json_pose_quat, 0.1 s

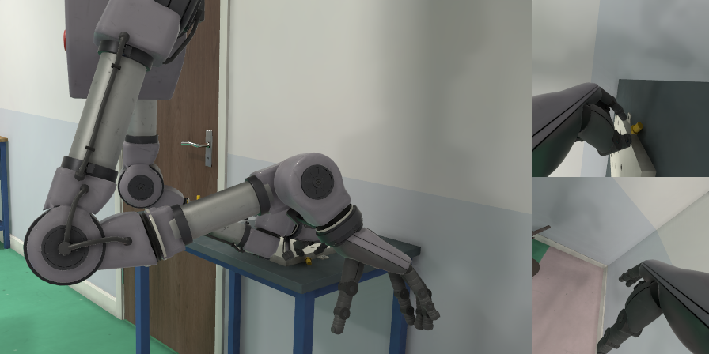R 335 -329 158, 1 -19 -98, 100 8 -1, 96, tips 15 -12 123, 26 105 124, 5 106 125, -16 106 122, -40 102 103. L 445 376 34, 12 70 -71, -97 -6 -22, 13, tips 15 -27 124, 22 -66 126, 5 -44 74, -11 -40 65, -27 -38 59. Base. Camera 14 -1053 500, 21 96 -18, 98 -21 3
{"right": {"position": [0.335, -0.329, 0.158], "rotation": [0.067, 0.673, 0.733, -0.067], "gripper": 0.096, "thumb": [0.015, -0.012, 0.123], "index": [0.026, 0.105, 0.124], "middle": [0.005, 0.106, 0.125], "ring": [-0.016, 0.106, 0.122], "little": [-0.040, 0.102, 0.103]}, "left": {"position": [0.445, 0.376, 0.034], "rotation": [0.327, -0.700, 0.603, 0.199], "gripper": 0.013, "thumb": [0.015, -0.027, 0.124], "index": [0.022, -0.066, 0.126], "middle": [0.005, -0.044, 0.074], "ring": [-0.011, -0.040, 0.065], "little": [-0.027, -0.038, 0.059]}, "base": [0.000, 0.000, 0.000]}

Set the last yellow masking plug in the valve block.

{"left": {"position": [0.445, 0.376, 0.028], "ring": [-0.012, -0.040, 0.065]}}
